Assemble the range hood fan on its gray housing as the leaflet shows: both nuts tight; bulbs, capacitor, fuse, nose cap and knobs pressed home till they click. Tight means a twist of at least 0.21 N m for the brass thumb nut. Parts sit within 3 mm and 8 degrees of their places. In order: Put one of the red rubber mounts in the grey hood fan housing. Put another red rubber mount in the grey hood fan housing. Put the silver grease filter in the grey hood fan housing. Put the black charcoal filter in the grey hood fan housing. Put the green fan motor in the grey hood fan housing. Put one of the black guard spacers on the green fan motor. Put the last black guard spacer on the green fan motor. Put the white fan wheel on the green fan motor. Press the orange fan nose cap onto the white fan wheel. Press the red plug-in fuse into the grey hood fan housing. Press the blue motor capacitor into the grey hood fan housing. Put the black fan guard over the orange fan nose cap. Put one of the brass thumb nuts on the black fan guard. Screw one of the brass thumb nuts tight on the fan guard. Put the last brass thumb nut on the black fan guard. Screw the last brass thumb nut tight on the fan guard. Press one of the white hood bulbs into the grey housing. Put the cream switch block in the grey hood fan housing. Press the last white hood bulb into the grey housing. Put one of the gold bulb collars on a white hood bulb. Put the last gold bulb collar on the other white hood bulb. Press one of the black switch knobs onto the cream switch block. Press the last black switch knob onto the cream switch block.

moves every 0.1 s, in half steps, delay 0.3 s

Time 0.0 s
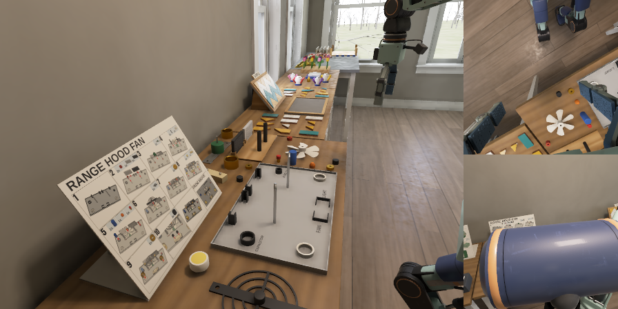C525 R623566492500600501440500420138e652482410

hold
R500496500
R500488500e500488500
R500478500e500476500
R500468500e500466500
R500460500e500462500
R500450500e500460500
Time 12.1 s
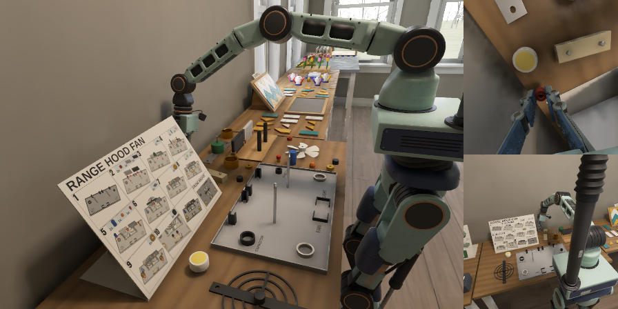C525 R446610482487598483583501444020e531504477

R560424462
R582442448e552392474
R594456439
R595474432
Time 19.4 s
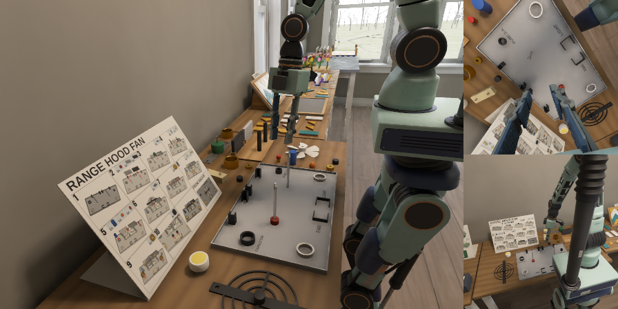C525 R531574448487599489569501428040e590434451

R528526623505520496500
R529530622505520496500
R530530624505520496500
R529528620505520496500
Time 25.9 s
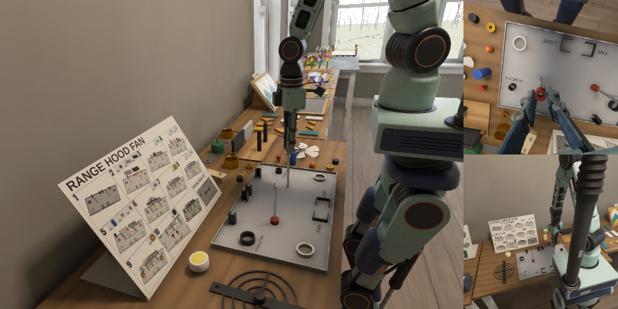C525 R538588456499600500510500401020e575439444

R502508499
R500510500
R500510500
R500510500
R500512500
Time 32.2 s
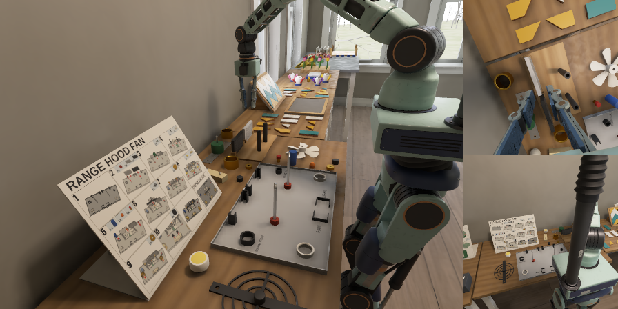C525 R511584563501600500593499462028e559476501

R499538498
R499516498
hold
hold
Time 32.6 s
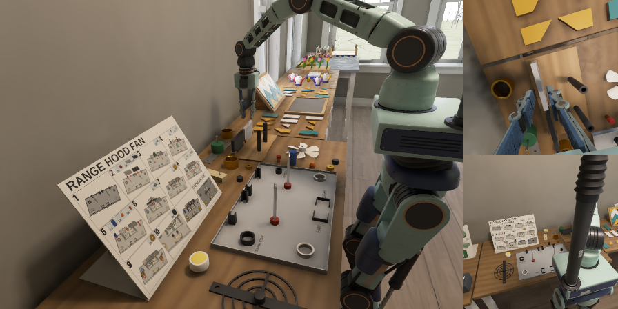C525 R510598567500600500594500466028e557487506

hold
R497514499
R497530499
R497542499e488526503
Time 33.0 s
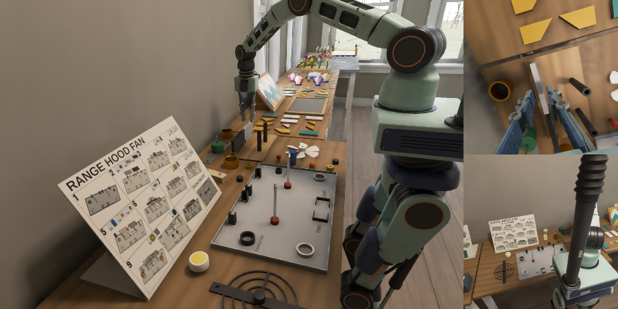C525 R510600567500600501594500466028e557487506

R498542501e489528505
R500534500e493522505
R500526500e497516503
R500512500e502506504
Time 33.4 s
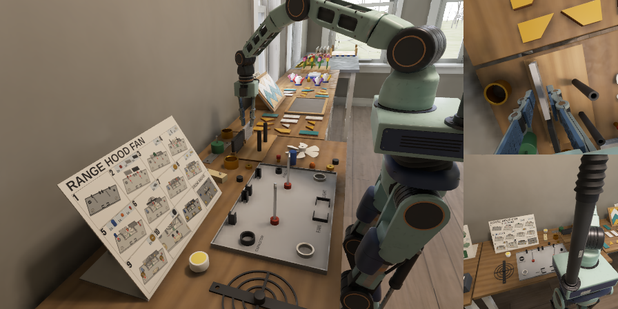C525 R509608567500600500594500466028e555492507

Re498502501
hold
R500500500500498500472
hold
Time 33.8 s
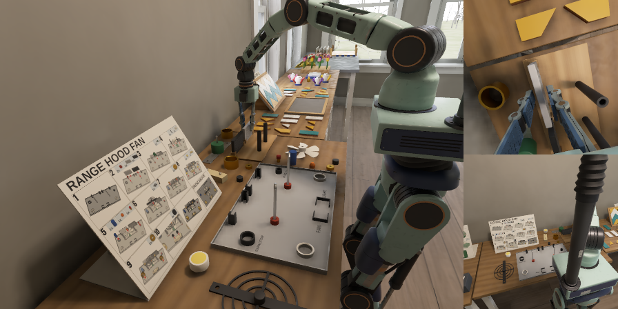C525 R509611567500600500594500465028e555494508

hold
hold
hold
hold
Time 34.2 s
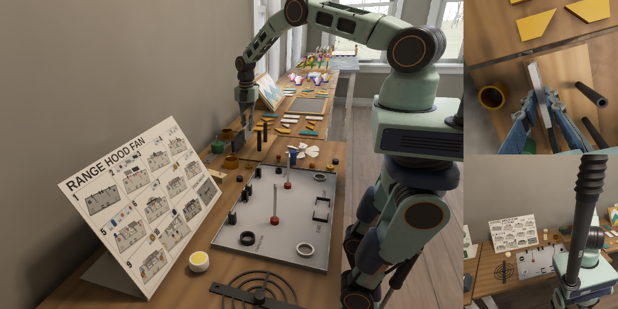C525 R509611567500600501594500466012e555494508

hold
hold
R500474500
R500444500
R501418497
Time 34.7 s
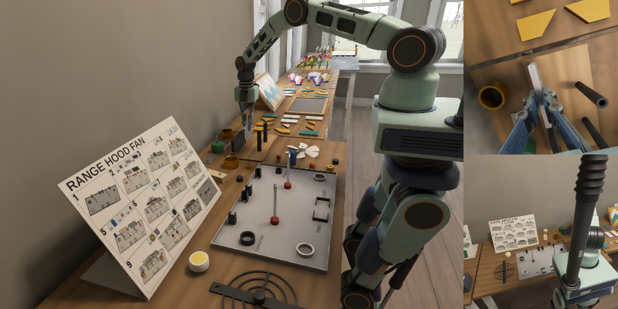C525 R509611567500600501594500466011e555494508

R500410494
R498422475498500501500
R497442451499500503500
R495468420502500504500
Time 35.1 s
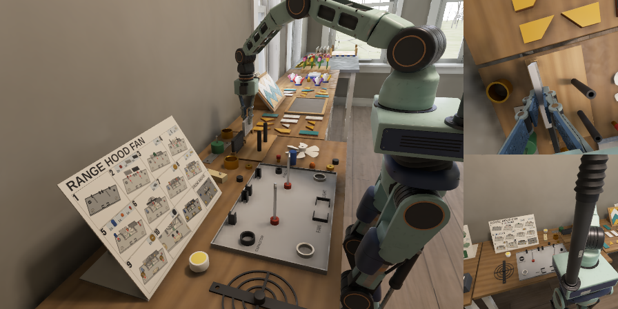C525 R509598566499600501594501466011e557484505

R493484395502500504500
R490494378500500504500
R492498378500500504500e500446433
R491504376500500504500
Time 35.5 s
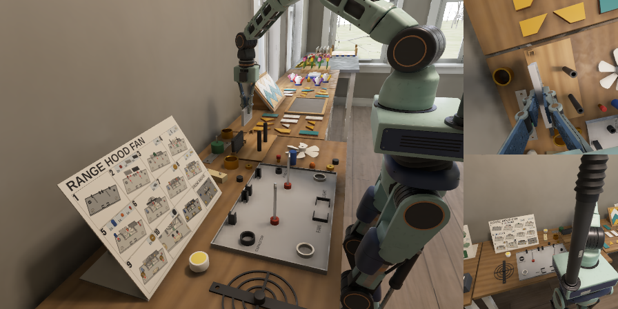C525 R509588556497600501594503466011e559473498

R491504376500500504500
R491506376500500504500
R491508376500500506500
R491510376500500506500
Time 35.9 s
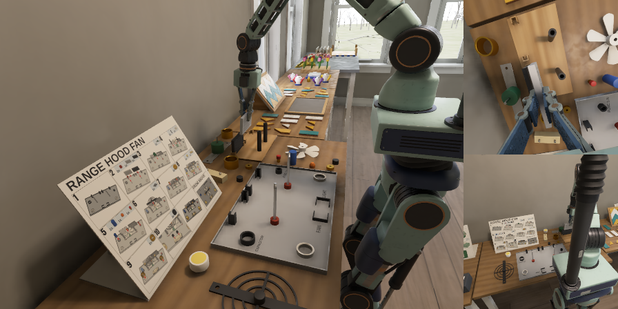C525 R507588529493600503594508466011e560460483

R491510376500500504500
R492510378500500504500
R491510374500500506500
R491508374500500506500e493488427
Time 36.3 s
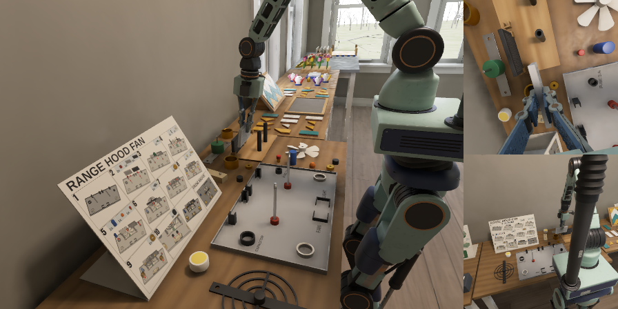C525 R505590502488599504593512466011e561452470

R491508376500500506500e492494423
R491510376500498504500e495498420
R492510378500498504500e496502419
R492510378500500506500
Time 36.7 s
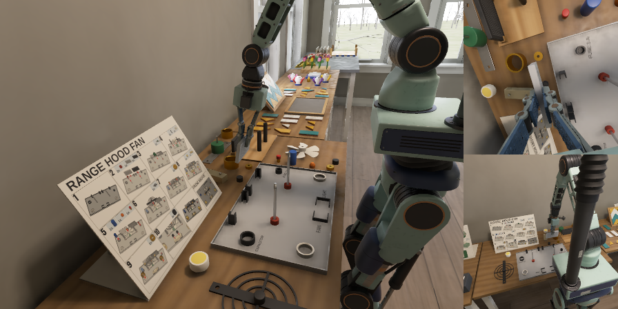C525 R503592475484599504593517466011e560449456

R492510378500500506500
R493514384500500506500
R492518397500500506500
R495526431
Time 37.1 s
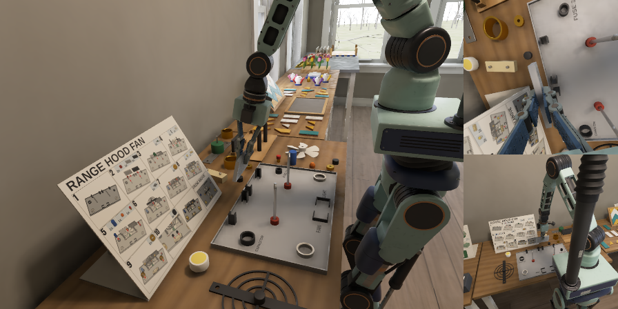C525 R502594444479598505592521467011e559450432

R497528462
R498518486
R500506496
hold
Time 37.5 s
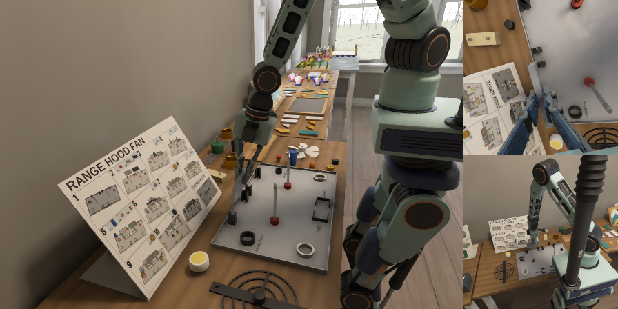C525 R501598426476597505591524467011e559453420

hold
R501500502
R501504502
R500508500
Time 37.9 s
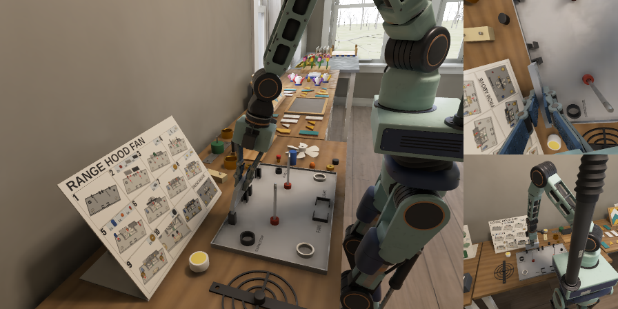C525 R500601424476597505591524467011e557455419

R500510500501498502500
R500510500
R503508501
R501504502
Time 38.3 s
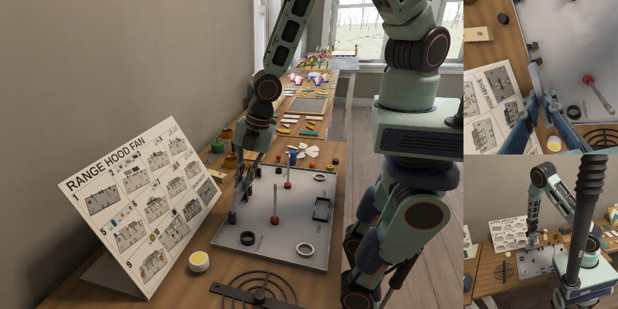C525 R500602424476597505591525467011e556456419

R502500504
R501502502504502498500
R497504499506502498500
R499504498
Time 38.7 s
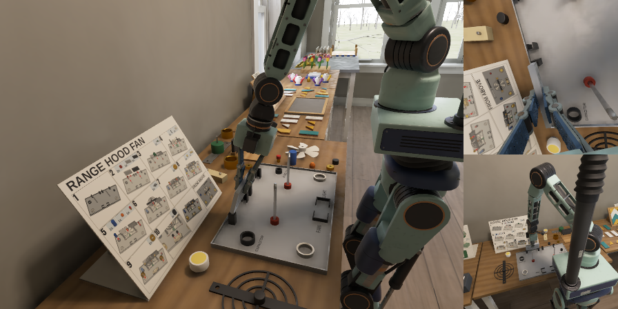C525 R501603425475597505591525467011e556456419

R502502499501500497500
R498500501496500491500
R493500503493500483500
R493502503492500482500
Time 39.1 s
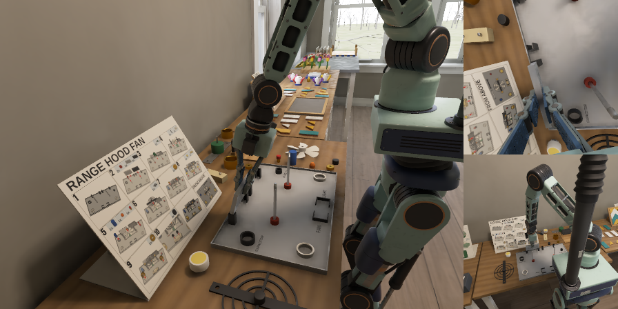C525 R501604424477597508591525467011e556458415

R492502501493500483500
R492502501496500484500
R492504501496500486500
R494506502495500489500
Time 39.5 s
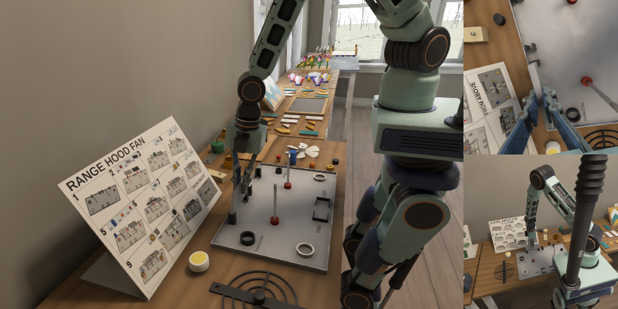C525 R499604425489599503593512466011e553459421

R496508502495500493500
R498510501
R498510501
R498510501
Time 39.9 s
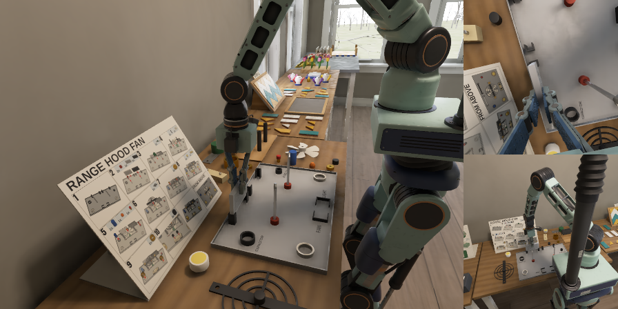C525 R497605425499600500594501466011e548462425

R498510501
R500510500
R500510500
R500510500
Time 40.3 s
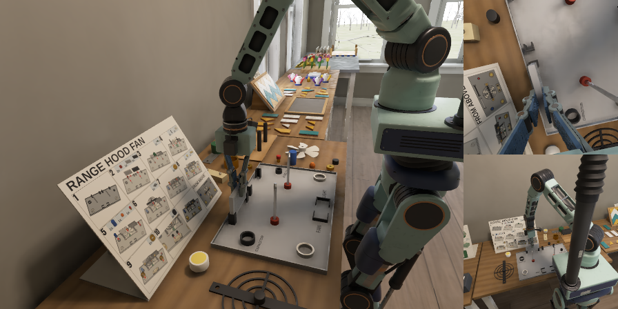C525 R497607426499600499594500466011e546464426

R500510500
R500510500
R500510500
R500510500
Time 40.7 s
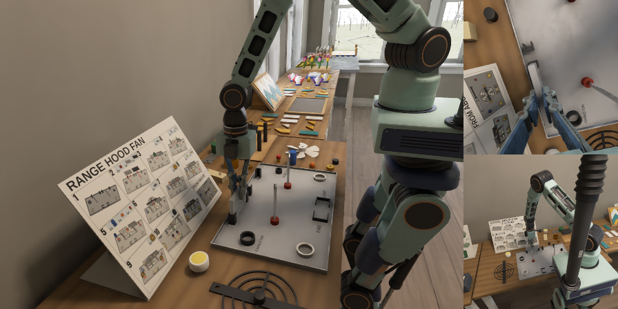C525 R497610426499600499594501466011e545466426

R500508500e498506490
Re498504490
hold
hold
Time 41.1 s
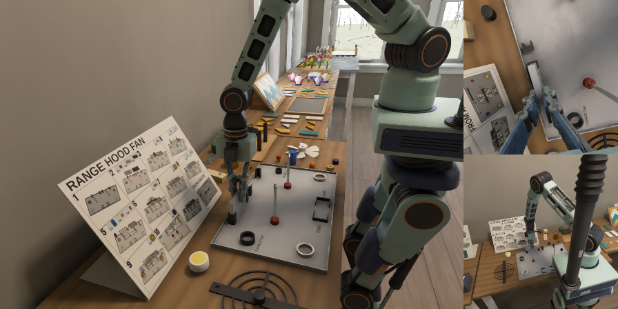C525 R497612426499600500594500466011e544467426

hold
hold
R500508500
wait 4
R500508500497498499500
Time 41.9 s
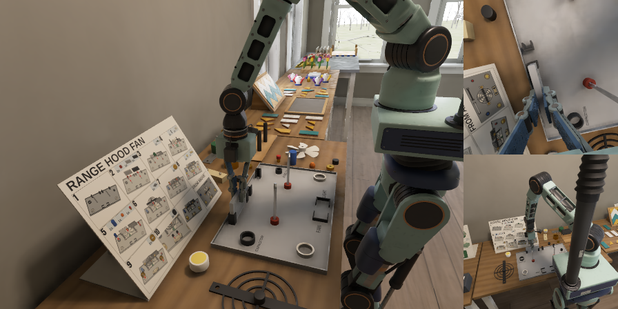C525 R497612426499600500594500466011e544467424

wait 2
R500508500498500501511
R500504500
R500496500
R500468500
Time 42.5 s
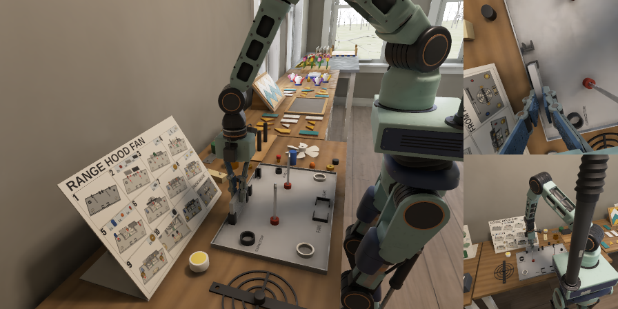C525 R497612426500600499594500466011e543468424

R500442500
R500422500
R500414506
R501428528502500499500
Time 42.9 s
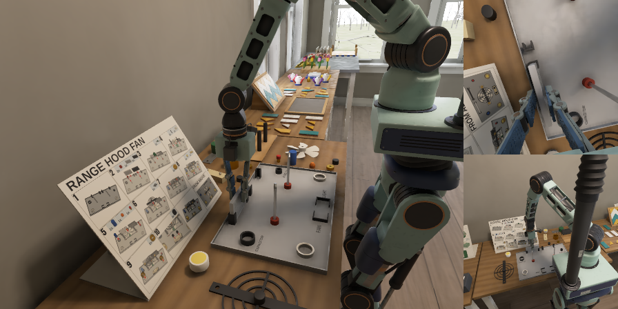C525 R497609426500600499594500466022e545466425

R501448554502500499506
R501470586
R500482613
R501490627e497498560
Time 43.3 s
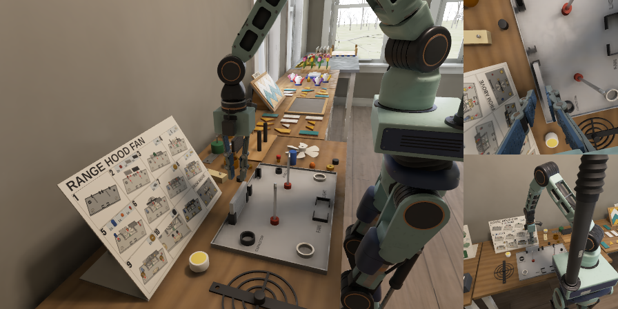C525 R497592428499600499594500466022e554455427

R502492625e495502556
R502490625e496502558
R501490627e495504561
R503492627e495510561
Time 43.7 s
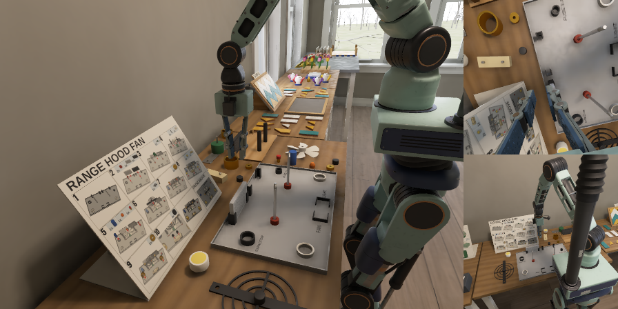C525 R497588451500600499594500466027e555453439

R502492629e495514561
R503492627
R502492629
R502490629
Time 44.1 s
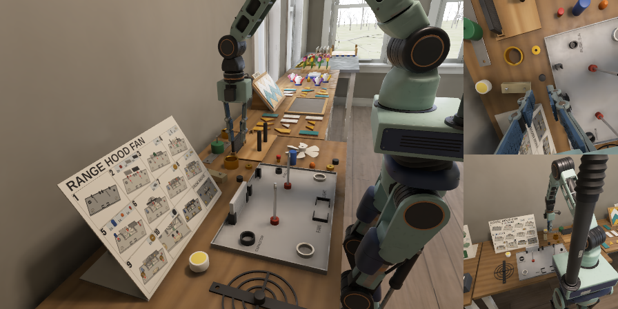C525 R497585479500600499594500466028e554454453

R502492625
R502492623503502501500
R502496618
R503512594e488538548
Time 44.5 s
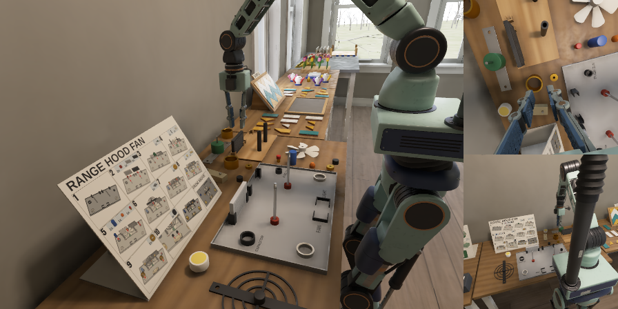C525 R498583507500600499594500466028e553458467

R503532568
R499556535
R499572513
R499568503
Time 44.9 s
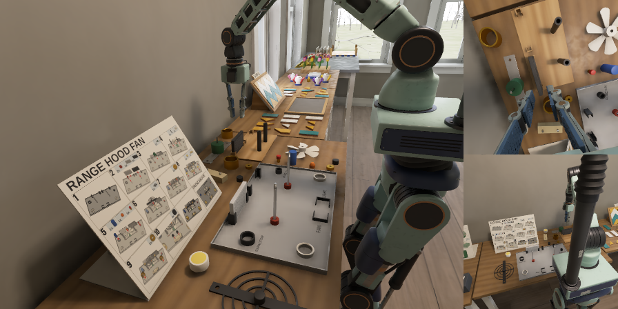C525 R498583531500600499594500466028e551466480

R499550498
R499526498
R500508500
hold
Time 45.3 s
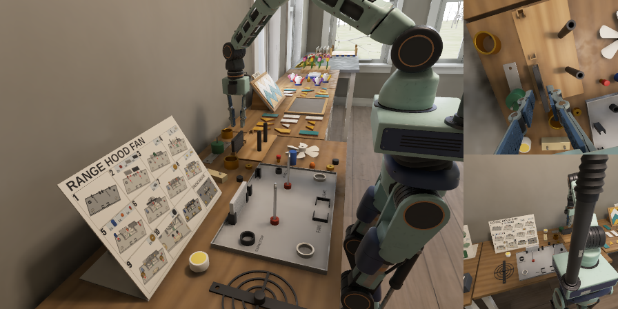C525 R498597536500600500594500466028e547475486

hold
hold
R496512491
R493526483
R494540485
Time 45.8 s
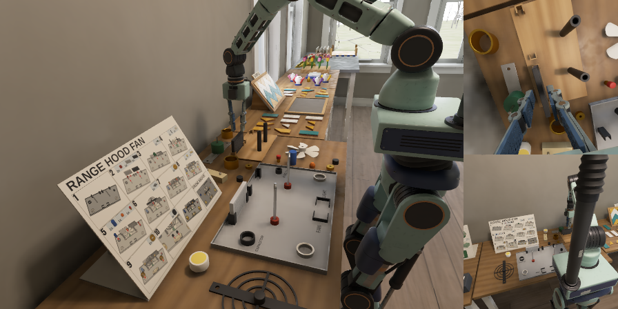C525 R498600536499600500594501465028e547476486

R498544494500498500500
R499540498
R500526500
R500512500
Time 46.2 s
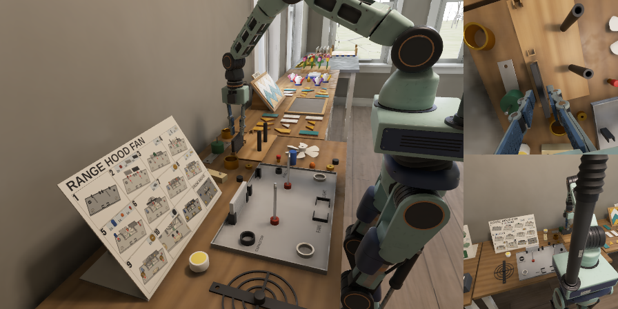C525 R497605534500600500594501465028e545479486

R500504500
hold
R500500500500500500472
hold
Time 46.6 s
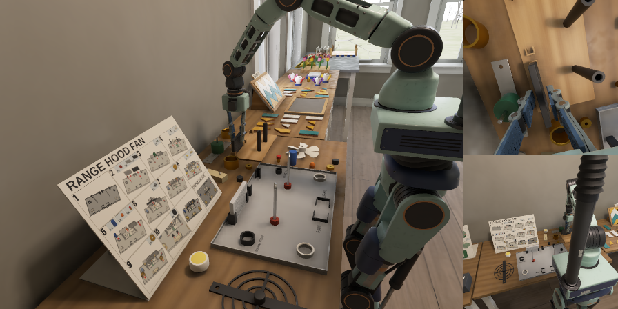C525 R497611534500600500594500466028e544483488

hold
hold
hold
hold
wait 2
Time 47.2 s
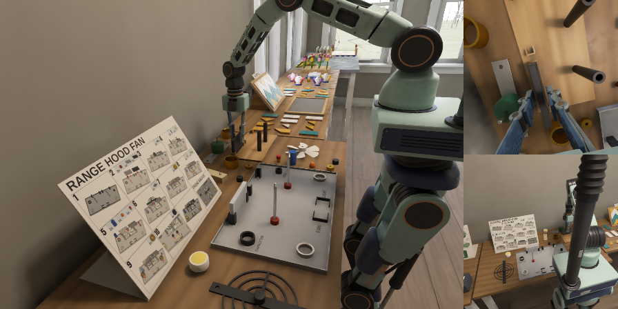C525 R497611534500600500594500466021e544483488

hold
hold
hold
hold
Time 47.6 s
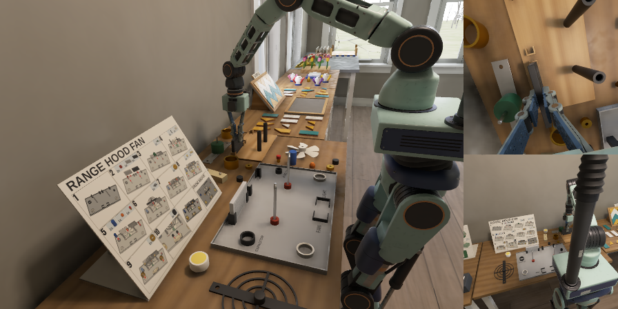C525 R497611534500600500594500466011e544483488

R500474500
R501446497e509466479
R502430490
R505434476501500502500
R513450447502500504500
R516466415500500506500
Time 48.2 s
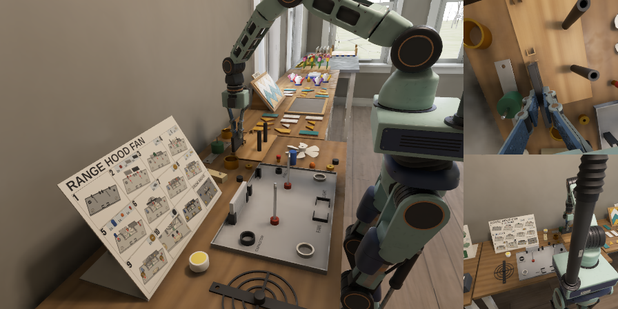C525 R497606534499600500594501466011e545479486

R522482393501500508500
R525490383502500510500
R526494376502500510500
R526494376502500510500
